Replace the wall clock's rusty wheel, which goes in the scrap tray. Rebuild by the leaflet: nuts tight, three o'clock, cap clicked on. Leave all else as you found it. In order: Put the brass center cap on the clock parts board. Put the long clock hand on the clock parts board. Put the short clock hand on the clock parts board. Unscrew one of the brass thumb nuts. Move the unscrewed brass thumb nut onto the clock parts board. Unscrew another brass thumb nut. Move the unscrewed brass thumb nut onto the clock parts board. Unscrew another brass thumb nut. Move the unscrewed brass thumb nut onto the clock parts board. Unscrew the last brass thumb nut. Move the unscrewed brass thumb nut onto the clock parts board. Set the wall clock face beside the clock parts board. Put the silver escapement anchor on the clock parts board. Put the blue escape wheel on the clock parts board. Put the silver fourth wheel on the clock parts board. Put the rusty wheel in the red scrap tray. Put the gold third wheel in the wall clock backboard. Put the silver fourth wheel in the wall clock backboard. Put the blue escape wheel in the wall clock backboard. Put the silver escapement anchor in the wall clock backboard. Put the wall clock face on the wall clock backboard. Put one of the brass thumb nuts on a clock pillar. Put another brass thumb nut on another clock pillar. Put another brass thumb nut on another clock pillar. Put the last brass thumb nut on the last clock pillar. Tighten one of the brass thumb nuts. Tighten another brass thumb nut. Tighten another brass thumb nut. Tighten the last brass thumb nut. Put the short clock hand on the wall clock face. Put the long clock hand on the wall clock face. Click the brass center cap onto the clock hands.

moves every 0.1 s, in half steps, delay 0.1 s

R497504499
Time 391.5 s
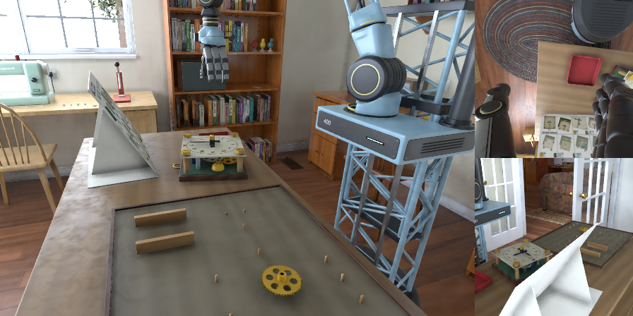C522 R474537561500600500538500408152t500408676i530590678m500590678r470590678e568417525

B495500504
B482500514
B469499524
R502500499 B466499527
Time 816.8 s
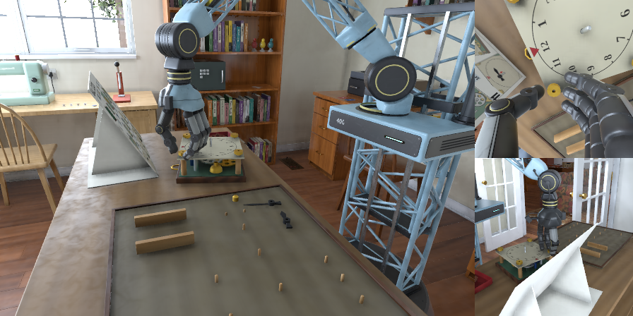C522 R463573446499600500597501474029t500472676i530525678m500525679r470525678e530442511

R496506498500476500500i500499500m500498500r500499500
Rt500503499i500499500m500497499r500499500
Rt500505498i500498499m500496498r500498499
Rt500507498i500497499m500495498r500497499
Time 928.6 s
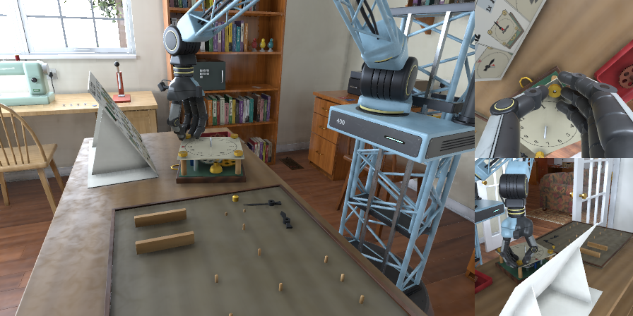C522 R460574485500600499560501580020t500479675i530515677m500523678r470516677e541457423

R498504502500580500500t500501500m500499500
R498504500500560500500t500499500m500501500
R498504500500532500500t500499500i500501500r500501500e513500489
Rt500499500i500502500m500501500r500502500
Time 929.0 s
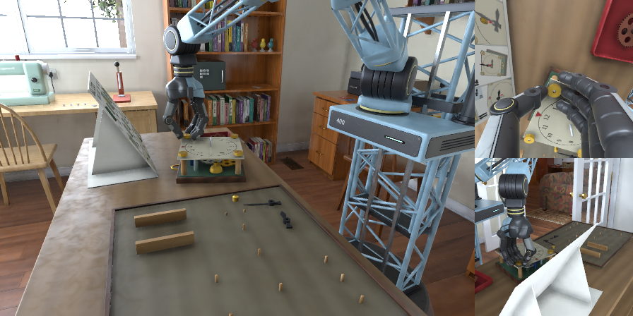C522 R459574485499600499591501540022t500477676i530515677m500523679r470516677e540464418

Rt500499500m500501500
R498504500500500498500t500496500i500505500m500504500r500505500
Rt500491500i500510501m500508500r500510501
Rt500491500i500511501r500510501
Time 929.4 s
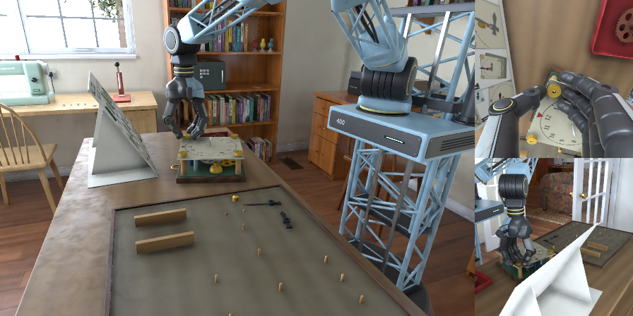C522 R460574485500600499592500539027t500475676i530519677m500525679r470519677e540465417

Rt500495500m500506500r500508501
Rm500504499
R496502500500486500500i500502500
R496498500500466500500m500501500
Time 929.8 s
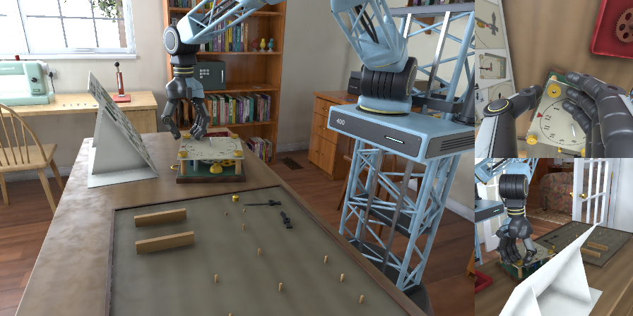C522 R460574485500600499592500539040t500468676i530528678m500532678r470528678e540465417

R498496500500442500500m500498500
R498496500500420500500m500497500e522442531
R498498500500408500500m500497500
R496500500500402500500
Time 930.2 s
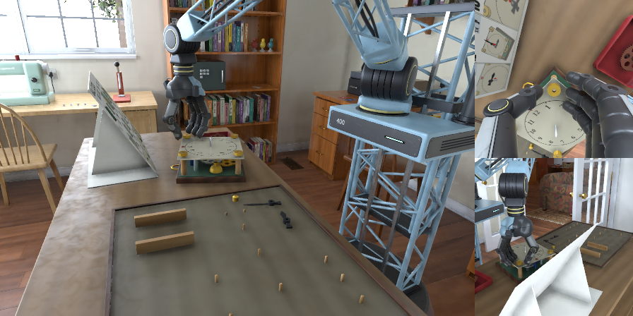C522 R460573485500600499566500575039t500468676i530529678m500531678r470528678e541460421

R496502500500402500500e523440545
R496502500500400502500
R498502500500402502500
R498500500500402500500e523442549
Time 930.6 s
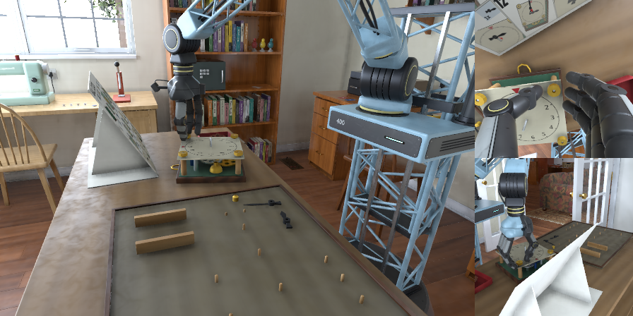C522 R459573485499600499503501600037t500468676i530529678m500530678r470528678e542452429

R498502500500402500500
R496504498500400500500
R498502500500398500500e521448555
R498502500502398500500
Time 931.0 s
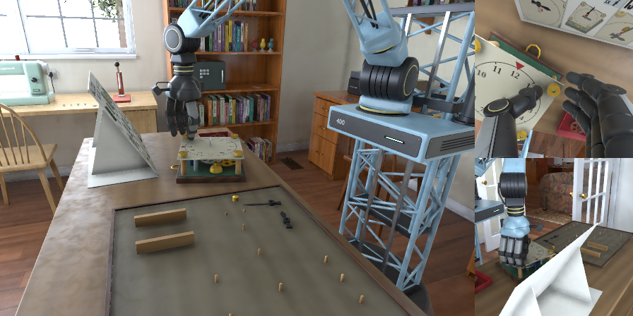C522 R459573485500600499438500578037t500468676i530529678m500530678r470528678e542444439

R498502498502396500500
R498502500500396500500
R496502502500396500500e521458559
R498502498500398500500
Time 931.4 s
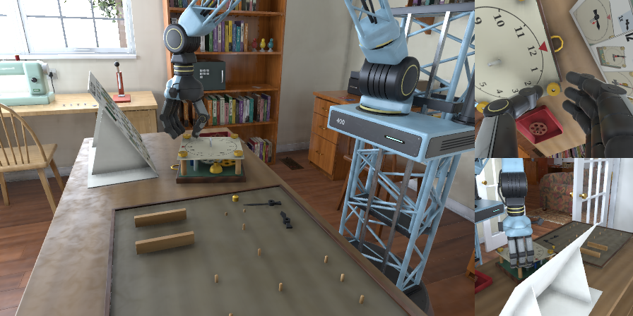C522 R460572485499600500401499517037t500468676i530529678m500530678r470528678e543438448

R498504496500398500500
R498500500500396498500
R496502502500396498500e519468553
R496502500500396500500
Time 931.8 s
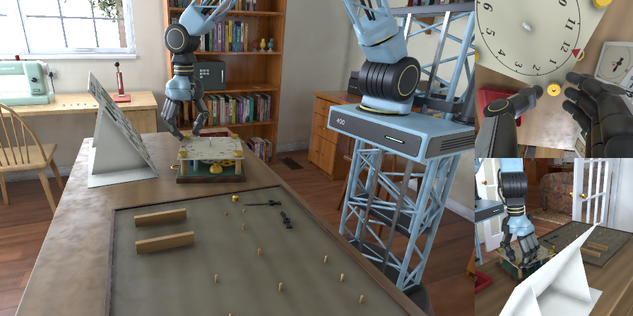C522 R460572485500600500415500447037t500468676i530529678m500530678r470528678e543434458

R498504500500398500500
R498502500500398500500
R496502498500396500500e521472549
R498502500500396500500
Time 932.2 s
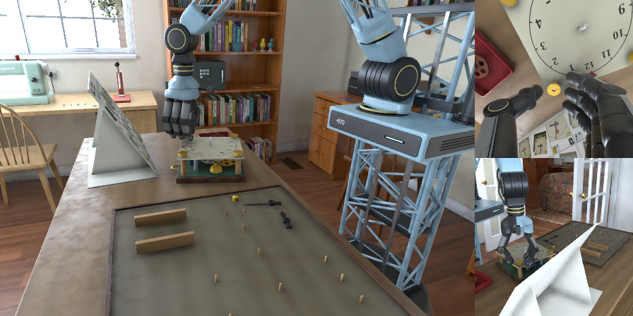C522 R459572485500600500472500404037t500468676i530529678m500530678r470528678e543432467

R498504500500396500500
R498504502500398500500
R498504500500396500500
R498504498500396500500t500501500i500499500e521480545
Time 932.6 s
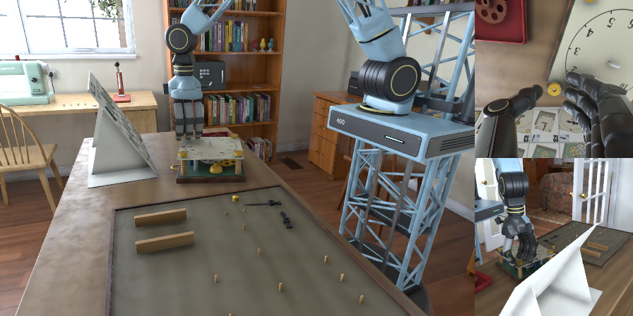C522 R460572485499600500543500410037t500468676i530529678m500530678r470528678e543430476

R498506500500402500500t500504500i500496500m500497500r500496500
R498508498500412500500t500508500i500492500m500493500r500493500
R498508500500432500500i500495500m500490500r500490500
R498508500500452500500i500495500m500496500r500495500
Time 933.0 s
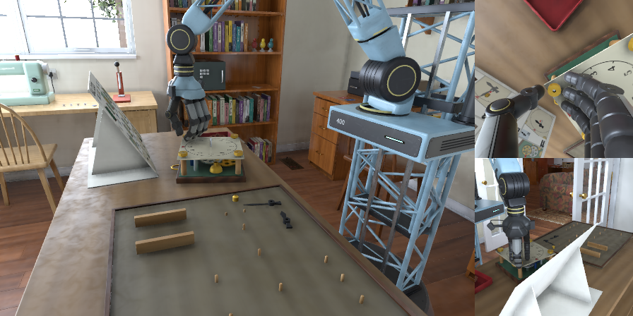C522 R460573485499600500589501455029t500473676i530524678m500526678r470524678e543429484

R498506498500474500500t500505500i500495500m500495500r500495500
Rt500502499i500499499m500499499r500500499
R496504500500498498500t500504498i500498499m500498499r500499499
Rt500507497i500498499m500497499r500499499
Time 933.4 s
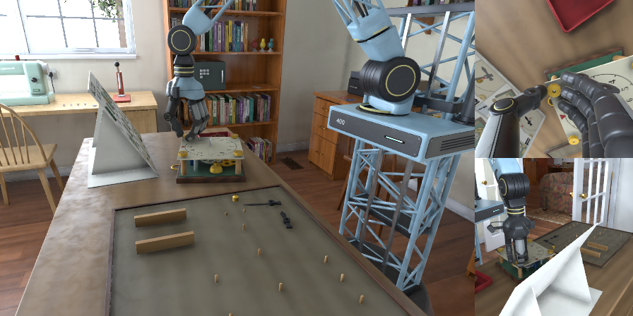C522 R460573485499600500596501471023t500477676i530520677m500523678r470519677e542429487

Rt500506498
R498504500500502500500m500495499r500498500
R498504500500506500500t500505499i500498500
R498504500500516500500m500494499r500498500
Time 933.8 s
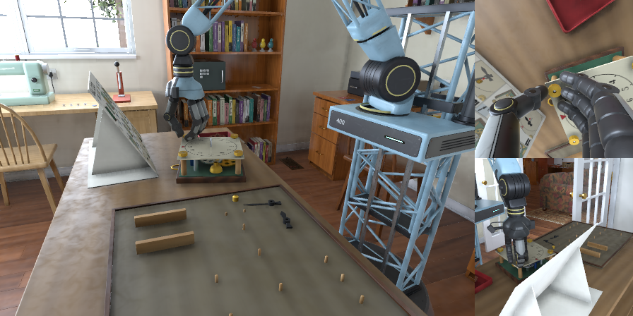C522 R459573485500600500595500469021t500478675i530518677m500523678r470518677e542430486

R498504498500534500500t500506499
R498504498500554500500t500506498m500493498
R498504498500576500500i500499500r500499500e526484471
R498504498500592500500r500499500
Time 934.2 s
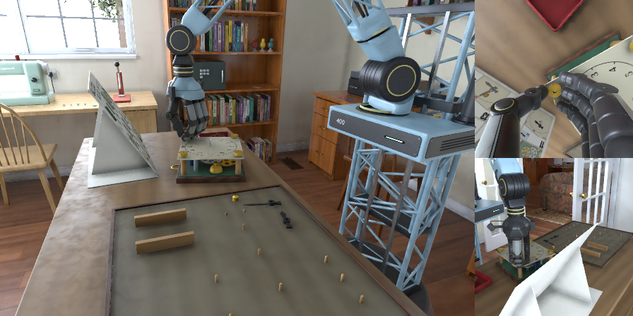C522 R459573485500600500583500445021t500478675i530517677m500523678r470517677e542430484

R498504498500602500500
R498504500500604500500
R498504498500604500500e522490461
R498504498500606500500
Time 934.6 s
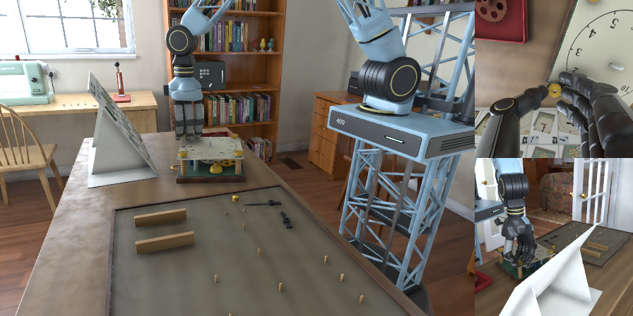C522 R460573485499600500519500402021t500479675i530516677m500523678r470516677e542431474

R496504498500606500500
R496504498500606500500t500507498
R496504498500606500500
R498504498500606500500e520496459
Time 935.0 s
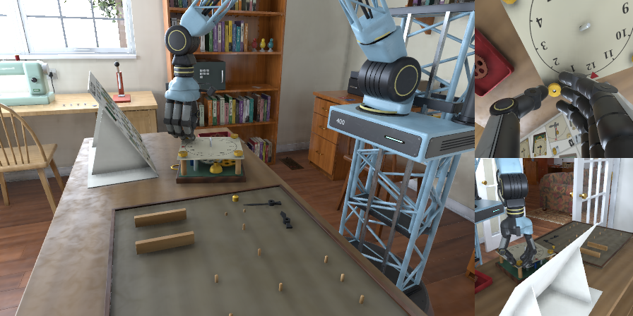C522 R460573485499600500455499411020t500478675i530516677m500522678r470516677e543432467

R498504498500604500500
R496504498500604498500
R496504498500606500500
R496504498500606500500e519504455
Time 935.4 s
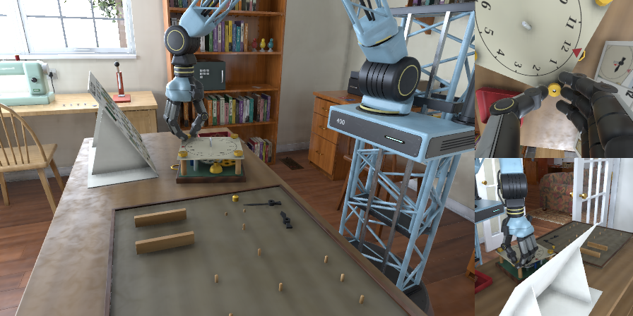C522 R460573485500600500407500464020t500478676i530516677m500522678r470516677e543435458

R496504498500606500500
R494504498500606500500
R494504498500604500500
R494504498500602500500e514510457
